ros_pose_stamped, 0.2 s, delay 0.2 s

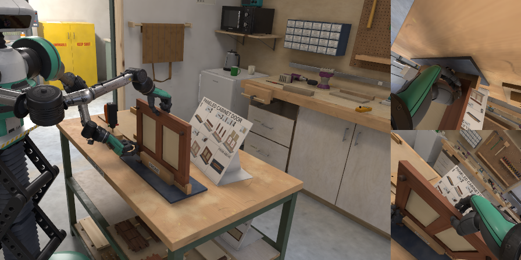R 548 173 280, 8 11 -99, 54 83 14, 12, tips 21 44 119, 23 73 125, 3 69 124, -10 40 66, -21 39 60. L 408 288 69, 73 68 -6, -46 55 69, 6, tips 14 -36 124, 23 -59 125, 6 -57 125, -10 -43 56, -22 -42 51. Base. Camera 829 -1025 700, -10 93 -37, 99 13 6
right_pose: {position: {x: 0.5484, y: 0.1727, z: 0.2801}, orientation: {x: 0.285, y: 0.956, z: 0.064, w: 0.025}}
right_gripper: {position: 0.0118}
right_thumb: {thumb_x: 0.0211, thumb_y: 0.0445, thumb_z: 0.1188}
right_index: {index_x: 0.0226, index_y: 0.0733, index_z: 0.1250}
right_middle: {middle_x: 0.0026, middle_y: 0.0693, middle_z: 0.1240}
right_ring: {ring_x: -0.0100, ring_y: 0.0403, ring_z: 0.0663}
right_little: {little_x: -0.0209, little_y: 0.0391, little_z: 0.0595}
left_pose: {position: {x: 0.4081, y: 0.2883, z: 0.0694}, orientation: {x: 0.006, y: 0.729, z: 0.472, w: 0.495}}
left_gripper: {position: 0.0064}
left_thumb: {thumb_x: 0.0143, thumb_y: -0.0365, thumb_z: 0.1240}
left_index: {index_x: 0.0233, index_y: -0.0591, index_z: 0.1248}
left_middle: {middle_x: 0.0057, middle_y: -0.0566, middle_z: 0.1247}
left_ring: {ring_x: -0.0097, ring_y: -0.0426, ring_z: 0.0559}
left_little: {little_x: -0.0220, little_y: -0.0420, little_z: 0.0510}
base: {forward: 0.0000, left: 0.0000, turn_left: 0.000}

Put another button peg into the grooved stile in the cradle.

right_pose: {position: {x: 0.5482, y: 0.1727, z: 0.2806}, orientation: {x: 0.286, y: 0.956, z: 0.064, w: 0.025}}
right_gripper: {position: 0.0000}
right_thumb: {thumb_x: 0.0220, thumb_y: 0.0713, thumb_z: 0.1017}
right_index: {index_x: 0.0213, index_y: 0.0505, index_z: 0.1181}
right_middle: {middle_x: 0.0042, middle_y: 0.0509, middle_z: 0.1160}
right_little: {little_x: -0.0214, little_y: 0.0390, little_z: 0.0589}
left_pose: {position: {x: 0.4097, y: 0.2902, z: 0.0690}, orientation: {x: 0.006, y: 0.729, z: 0.472, w: 0.495}}
left_gripper: {position: 0.0000}
left_thumb: {thumb_x: 0.0164, thumb_y: -0.0517, thumb_z: 0.1185}
left_index: {index_x: 0.0217, index_y: -0.0499, index_z: 0.1213}
left_middle: {middle_x: 0.0057, middle_y: -0.0509, middle_z: 0.1222}
left_ring: {ring_x: -0.0102, ring_y: -0.0421, ring_z: 0.0564}
left_little: {little_x: -0.0214, little_y: -0.0412, little_z: 0.0513}
base: {forward: -0.0001, left: 0.0001, turn_left: 0.000}
